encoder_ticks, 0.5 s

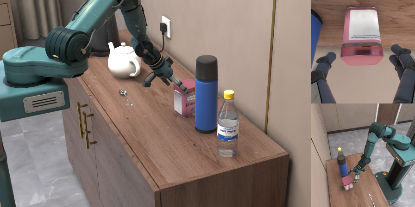R joints 38 -68 54 108 37 -19 -109, 574 91 119, 58 10 -81, -18 98 -1, 87, tips 0 -51 122, 10 50 123, -10 50 123. Torso joints 778. Camera -95 -1437 899, 32 83 -45, 93 -38 -4
2481,1279,2657,3278,2464,1826,807,87,0,-51,122,10,50,123,-10,50,123,778

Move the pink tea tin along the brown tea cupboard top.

2452,1332,2775,3155,2423,1832,826,59,0,-35,123,10,30,123,-10,29,123,778
